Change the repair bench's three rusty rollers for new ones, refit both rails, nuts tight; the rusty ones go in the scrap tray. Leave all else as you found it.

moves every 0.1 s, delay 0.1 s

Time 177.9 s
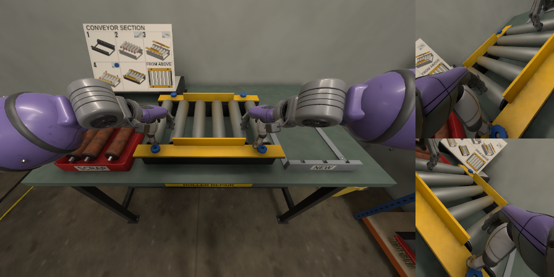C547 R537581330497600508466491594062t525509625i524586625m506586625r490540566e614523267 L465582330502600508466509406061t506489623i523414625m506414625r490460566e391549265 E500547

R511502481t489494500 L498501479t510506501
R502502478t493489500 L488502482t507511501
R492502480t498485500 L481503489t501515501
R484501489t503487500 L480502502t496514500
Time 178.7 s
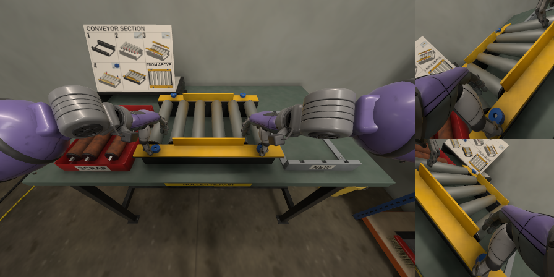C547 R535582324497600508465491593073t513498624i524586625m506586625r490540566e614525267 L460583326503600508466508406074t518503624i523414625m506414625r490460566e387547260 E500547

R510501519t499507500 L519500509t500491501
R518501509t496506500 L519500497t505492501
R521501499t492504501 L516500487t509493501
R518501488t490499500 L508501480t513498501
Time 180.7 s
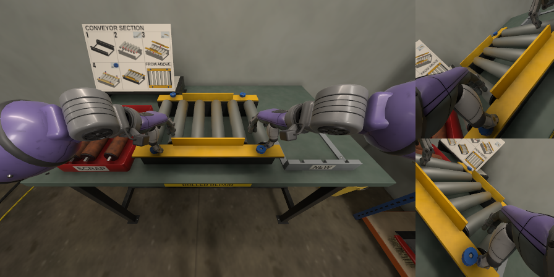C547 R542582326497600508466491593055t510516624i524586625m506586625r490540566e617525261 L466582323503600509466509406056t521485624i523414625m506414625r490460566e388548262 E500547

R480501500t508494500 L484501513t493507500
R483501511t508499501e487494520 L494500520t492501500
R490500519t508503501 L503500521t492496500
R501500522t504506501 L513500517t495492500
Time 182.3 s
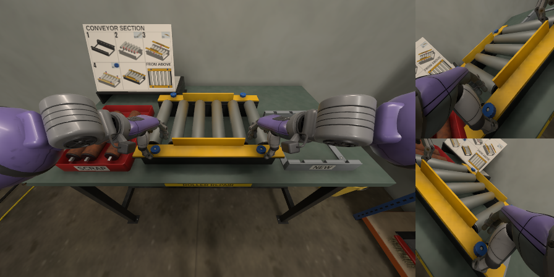C547 R541582320497600508465491593064t515507624i524586625m506586625r490540566e618525259 L461583319503600508466509406064t516493624i523414625m506414625r490460566e385546257 E500547

R482500514 L495500523
R483501519e485494524 L499501526
R491500521 L505500522
R501500521t499508500 L513500516t502492500
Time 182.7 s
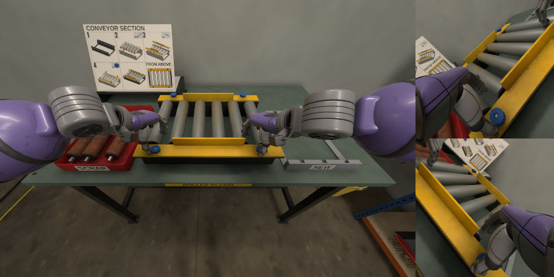C547 R535582324497600508465492593070t516501624i524586625m506586625r490540566e614524267 L460583326502600508466508406070t513499624i523414625m506414625r490460566e387547260 E500547

R511500518t496510500 L519500508t505491501e511503515
R519500509t492508500 L520500495
R524501499t491503500 L518500485t508497501
R521501488t495499500 L510501478t506501500
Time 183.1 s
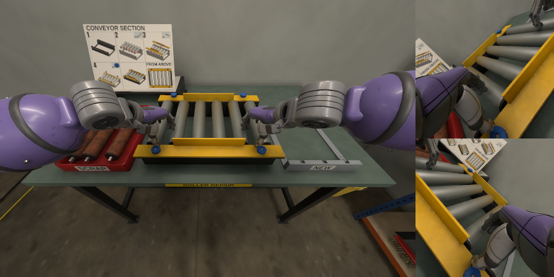C547 R538582331497600508466491594059t517512624i524586625m506586625r490540566e614524267 L466583330503600508466509406060t512489624i523414625m506414625r490460566e391549265 E500547

R514500482t497497500 L500500476t503504500
R501499478t501496500 L485500481t500504500
R490499476t503496500 L476500488t498503500
R490499484 L481500494t497502500
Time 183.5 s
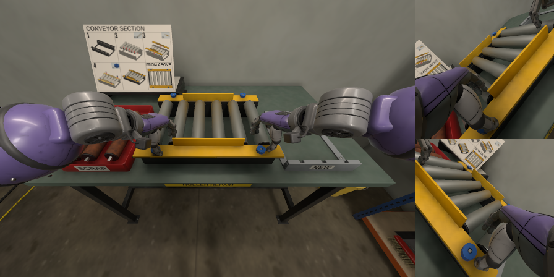C547 R543583324497600509465491593061t512510624i524586625m506586625r490540566e618525259 L466583321503600509466509406062t518491624i523414625m506414625r490460566e388549262 E500547

R495500494
hold
hold
hold
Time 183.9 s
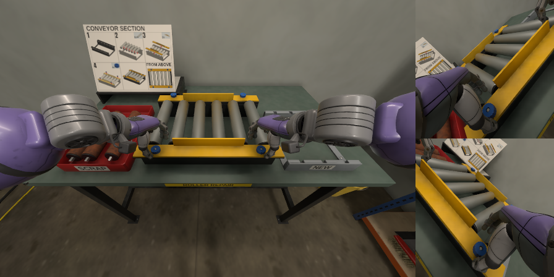C547 R541583320497600508465491593063t515508624i524586625m506586625r490540566e618525259 L461583320503600508466509406064t515493624i523414625m506414625r490460566e385547257 E500547

hold
R500500499499494500500t500507500i500494500m500494500 L500500499500494500500t500495500i500507500m500506500
R501501498499487499500t500512500i500488500m500489500 L500500499499487500500t500489500i500512500m500511500
R501501498499483499500t500512500i500488500m500488500 L500501498498483500500t500488500i500512500m500512500
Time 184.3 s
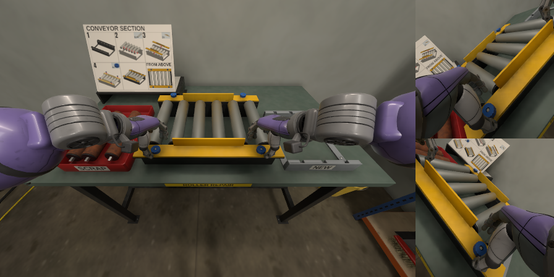C547 R541583320497600507460492591057t515511624i524582625m506583625r490540566e619525259 L461583319502600508472509404058t515490625i523418625m506417625r490460566e385547257 E500547

R501501498498482499500t500511500i499488500m500488500 L499501498498481500500t500489500i500512500m500512500
R501500498498481499500t500497500i500488500m500488500 L499501498498480500500t500503500i500511500m500511500e512505517
R501501498498481499500t500498500i500494500m500494500e501495498 L500500499498480501500i500510500m500511500
R501501498498481499500t500508499i500497499m500498499r500500499 L500500499498480501500t501492499i500501500m500502500r500500499
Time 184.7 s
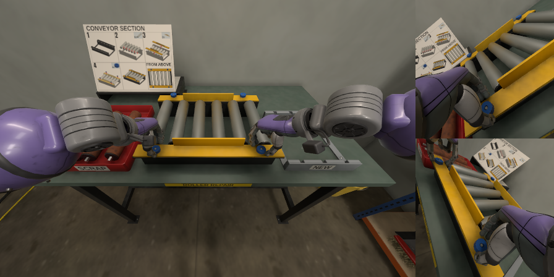C547 R541583319497600504437495577034t515518624i524566626m506567625r490540566e620525256 L460583318501600506500506400035t515483625i523434625m506432625r490460566e389549263 E500547

R500501498498481499500t501521496i499495498m500495497r500500497 L499501498498480500500t502478496i499504498m500504498r500500497
R500502497498481499500t500501500i500498500m500498500r500500501 L499502497498481500500t500498500i500502500m500502500r500500501
R500500498499481499500t500497501i500498501m500497501 L499500498499481500500t500498500i500501500m500501500r500500501
R500501498499482498500t500503500i500501500m500501501r500500502 L499500500498480500500t501489497i500504499m499505498r500500499e514498519
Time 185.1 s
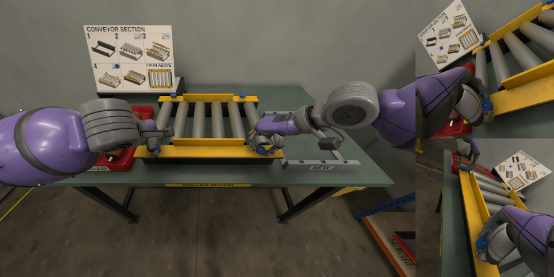C547 R542584318498600501418497557025t515525624i524564625m506564624r490540565e620525257 L460584318500600503528503404025t515477624i523437625m507436625r490460565e395553270 E500547

R500501498499485498500t501516497i499495498m500495498r500500498e497499506 L499501499498481500500t502476493i499509497m499510496r500500497e511492518
R501500498499491499500t502526492i498490496m499491495r500500497 L499500498498482500500r500500497e510488516
Rt502525491i498488496m499489495r500500497 L499500498499485499500t501483496i499507498m500508497r500500497e507483512
Rt502525491i498486496m499486494r500500497 L499500498499491500500t501485496r500500497e503485508
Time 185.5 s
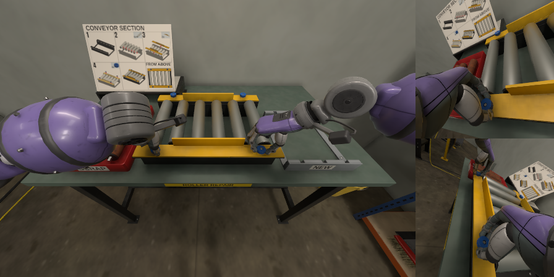C547 R542584317500600500409500542020t516529623i523564625m506564624r490540564e618524259 L460584317500600501553501415020t515473623i524438624m506437624r490460563e401550277 E500547

Rt502524492m500486495r500500497 Lt501483495i498509497m500510496r500500497
Rr500500497 Lt502480493i498511496m499511495r500500497
Rr500501497 Lt502478493m499512495r500499497
R500500499500506500500 L499500498500507500500e493493495
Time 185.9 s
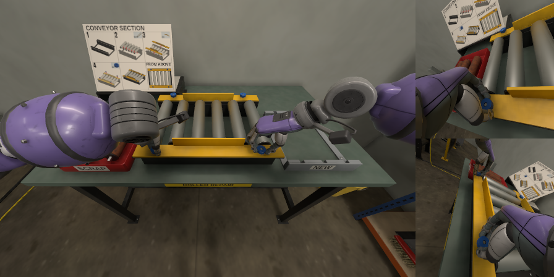C547 R542583317500600500409500542019t515529624i524563625m506564625r490540560e618524259 L460584317500600500558500418020t516472623i524438625m506437624r490460559e402546279 E500547

R500500499500514500500t502525491r500501497 L499500498500514500500t501479493r500499498
R500500499500521499500 L499500498499521500500
R500500499500525499500 L499500499499525500500
R500500500500527500500r500501499 L499500499500527500500t498479493i498512496r500498499
